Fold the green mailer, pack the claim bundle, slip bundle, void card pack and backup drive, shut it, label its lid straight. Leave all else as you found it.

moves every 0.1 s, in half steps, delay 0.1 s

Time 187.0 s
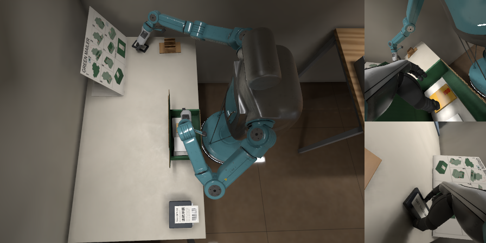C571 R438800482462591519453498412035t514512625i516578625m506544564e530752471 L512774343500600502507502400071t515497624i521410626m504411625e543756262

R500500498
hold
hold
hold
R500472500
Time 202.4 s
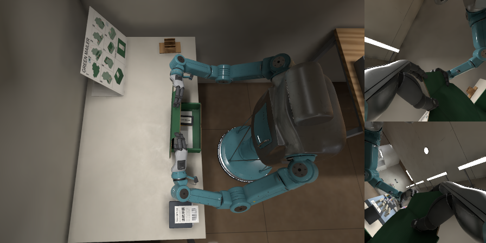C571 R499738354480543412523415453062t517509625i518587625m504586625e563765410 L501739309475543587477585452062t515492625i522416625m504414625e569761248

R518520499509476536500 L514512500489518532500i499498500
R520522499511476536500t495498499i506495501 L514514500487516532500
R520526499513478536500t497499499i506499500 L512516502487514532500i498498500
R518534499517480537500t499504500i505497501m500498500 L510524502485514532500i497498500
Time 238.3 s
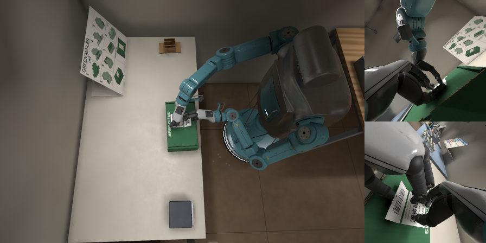C571 R498779348480598505466498406031t515523624i521568625m504570625e562741420 L516775349426566493566575506027t515476625i521435626m504434625e610786298

Ri501509502 L512500501t500497499
L520500502
Ri501509502 L526498504t500497499
L534496505t501497500
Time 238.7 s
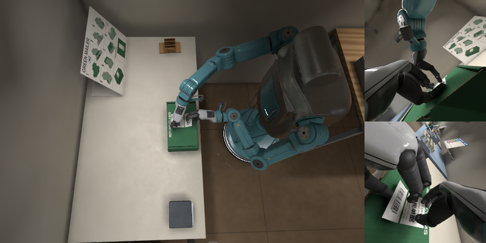C571 R498779347480598505467498406031t515523624i522569626m504570625e562741420 L519776348426567493566575506025t514474624i521435626m504434625e612787297

L542494507
L538492507
Ri500510501
Ri500509501 L502502500500500498500
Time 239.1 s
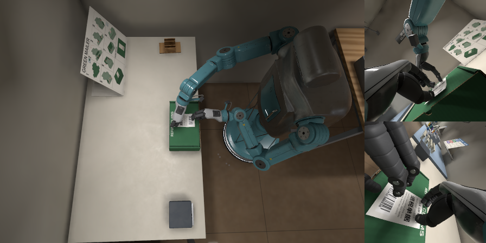C571 R498779348480598505467498406032t515523624i522571625m504570625e562741420 L526774350425566494566575506022t515472624i521435626m504434625e616788297

hold
Ri500508502
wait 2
Ri500508501 L494504500
hold
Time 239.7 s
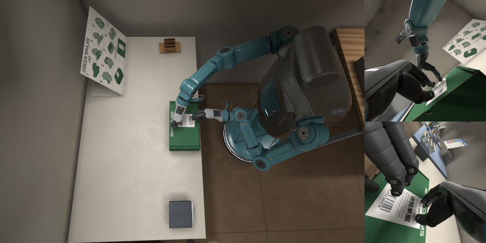C571 R498779348480598505467498406032t515523624i521570626m504570625e562741420 L525775350426567493567574506022t515472624i521435626m504434625e615788297

hold
hold
R512506507504508498500i499508502 L509486459500506498500e508488448
R525494508504514498500 L520470417500514496500e520472399
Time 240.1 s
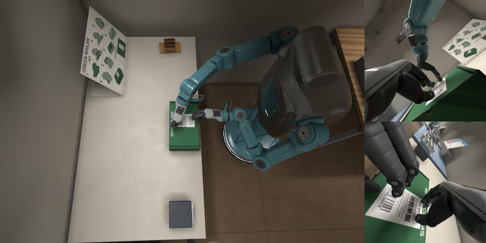C571 R499779349480598506465498406034t515523624i521573626m504570625e562741421 L526774347426567495567574505022t515472624i521435626m504434625e616787293

R512494503504510500500 L519466407498524494500e524450371
R486498501i501498499 L512472417497532492500e522426363
R480512502i501494498 L506478422497536490500e525404361
R492520499i501493498 L504480422499536488500
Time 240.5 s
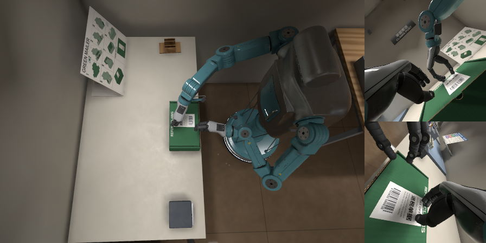C571 R499779349480598508461499408034t515523624i521574626m504570625e562741421 L529768328431571509571570488022t515472624i521435626m504434625e621773265

R500508500 L504478424499536488500
R504496504i500496500 L502478424499538488500
R518488503i500496500 L501480428499536488500
R536482501 L503482434499532490500
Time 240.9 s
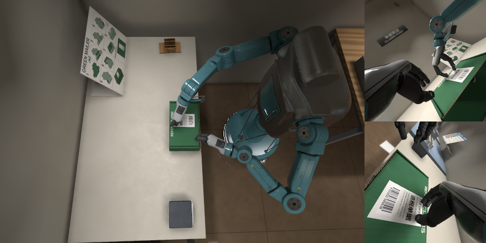C571 R500778349480598508461499408032t515523624i521569625m504570625e562741422 L530763313442577525570563468022t515472624i521435626m504434625e629745244

R548494502i500500501 L502486450500522494500
R552508502i500501500 L500490474
R540520501
R518526499
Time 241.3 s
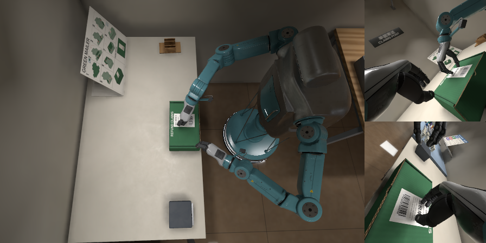C571 R510779349480598508461499408032t515523624i521569625m504570625e563746428 L531761307446579531568562461022t515472624i521435626m504434625e631734241

R504522500
hold
R500508502i501502501
R500496502 L498502500
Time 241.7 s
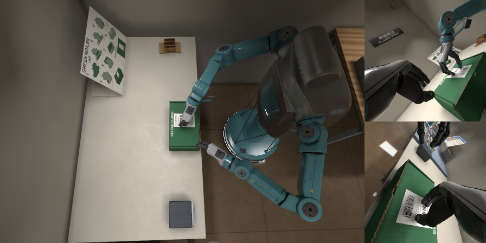C571 R510779349480598507461499408031t515523624i521569625m504570625e563747428 L531761307446579531569562461022t515472624i521435626m504434625e631734241

R512486501i501502501
R528480500
R538490501
R540508501
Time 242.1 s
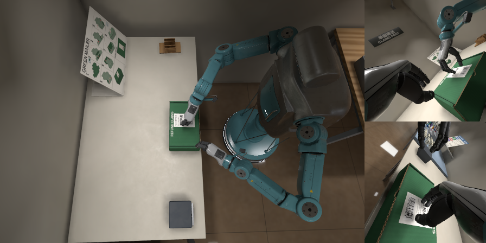C571 R515777349480598508461499408032t515523624i522570626m504570625e563748430 L531761307446579531569562461022t515472624i521435626m504434625e631734241

R530520500i500499500
R514526501e503510508
R502520500
R500516502
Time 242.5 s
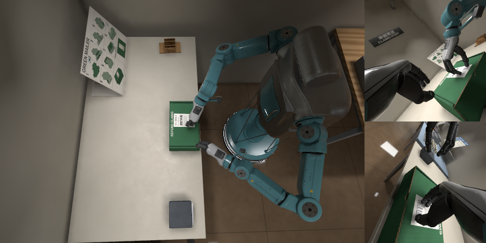C571 R519780349480598507461498408031t515523624i521569625m504570625e564750432 L531761307446579531569562461022t515472624i521435626m504434625e631734241

R500516502i500501500
hold
hold
Ri501502501
hold
hold
Ri501503501 L500500500
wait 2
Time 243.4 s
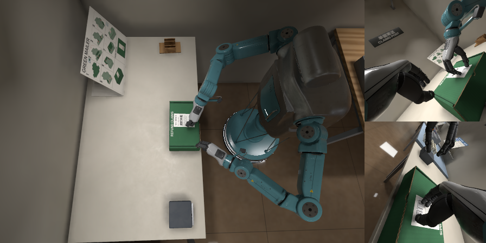C571 R519780349480598507461498408031t515523624i521569625m504570625e564750432 L531761307446579531569562461022t515472624i521435626m504434625e631734241

R500510504
R501476518500502498500
R503440536496504498500i501503501
R507434567486506499500i500499500
R513458595480508498500
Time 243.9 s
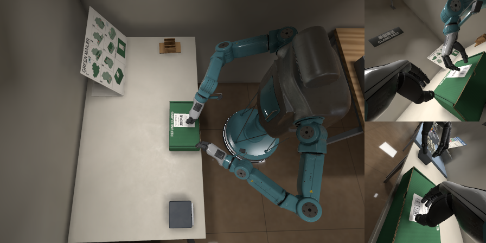C571 R520772354481598504459496409033t515523624i522572626m504570625e564748440 L531761307446579531569562461022t515472624i521435626m504434625e631734241

R514474611476508498500
R515478613474510498500
R516478611476510498500
R516478611476508498500
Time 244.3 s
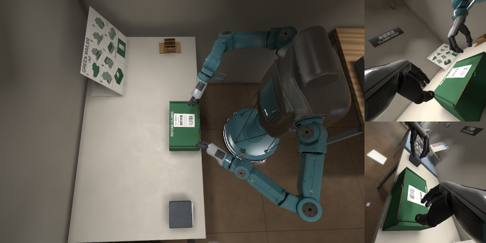C571 R524765380481597486452478415032t515523624i521570626m504570625e573753465 L531761307446579531569562461022t515472624i521435626m504434625e631734241

R514480611474508498500 L500500500
R514482605476510498500
R509488565486506499500
R502496522
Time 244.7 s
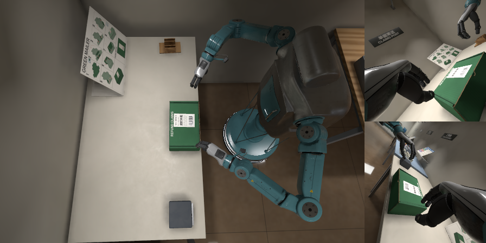C571 R526761399480594473447466422032t515523624i521570626m504570625e588753484 L531761307446579531569562461022t515472624i521435626m504434625e631734241

R498500502500500498500
hold
hold
hold
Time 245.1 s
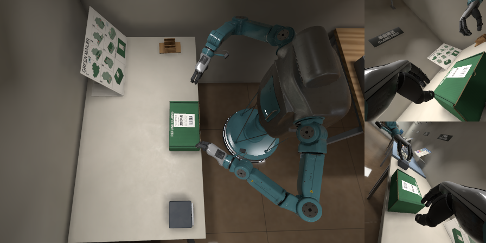C571 R526761400481594472447466423032t515523624i521570626m504570625e588753484 L531761307446579531569562461022t515472624i521435626m504434625e631734241

hold
hold
hold
hold
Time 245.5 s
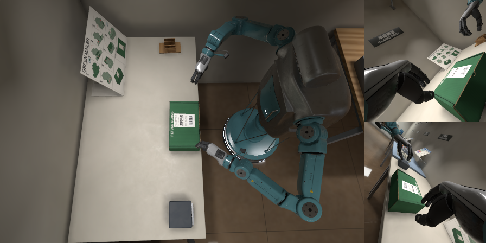C571 R526761400481594472447466422032t515523624i521570626m504570625e588753484 L531761307446579531569562461022t515472624i521435626m504434625e631734241

hold
hold
hold
hold
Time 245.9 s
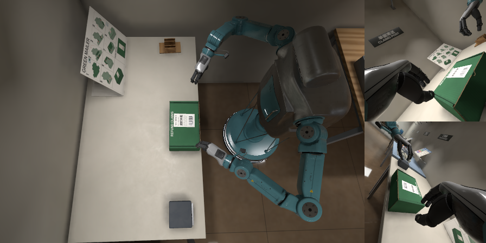C571 R526761400481594472447466422032t515523624i521570626m504570625e588753484 L531761307446579531569562461022t515472624i521435626m504434625e631734241

done
